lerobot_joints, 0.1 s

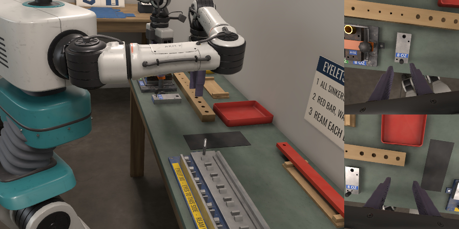R joints 94 35 -84 91 -86 99 -93, 494 -166 126, 0 0 -100, -50 -87 0, 57. L joints 117 10 -118 77 -57 76 42, 502 41 127, -1 0 -100, -26 -97 1, 42. Torso joints 352. Base. Camera -332 -888 566, 63 63 -44, 73 -68 6
{"right_j1.pos": 94.2, "right_j2.pos": 34.9, "right_j3.pos": -83.6, "right_j4.pos": 91.4, "right_j5.pos": -86.5, "right_j6.pos": 98.8, "right_j7.pos": -92.9, "right_grip.pos": 44, "left_j1.pos": 117.1, "left_j2.pos": 9.9, "left_j3.pos": -118.3, "left_j4.pos": 77.4, "left_j5.pos": -57.4, "left_j6.pos": 75.9, "left_j7.pos": 41.6, "left_grip.pos": 33, "t1.pos": 352.1, "forward.pos": 0.0, "left.pos": 0.0, "turn_left.pos": 0.0}

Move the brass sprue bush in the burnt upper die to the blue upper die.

{"right_j1.pos": 94.2, "right_j2.pos": 34.7, "right_j3.pos": -83.6, "right_j4.pos": 91.3, "right_j5.pos": -86.4, "right_j6.pos": 98.9, "right_j7.pos": -92.9, "right_grip.pos": 44, "left_j1.pos": 117.1, "left_j2.pos": 10.0, "left_j3.pos": -118.3, "left_j4.pos": 77.4, "left_j5.pos": -57.4, "left_j6.pos": 75.8, "left_j7.pos": 41.6, "left_grip.pos": 33, "t1.pos": 352.1, "forward.pos": 0.0, "left.pos": 0.0, "turn_left.pos": 0.3}
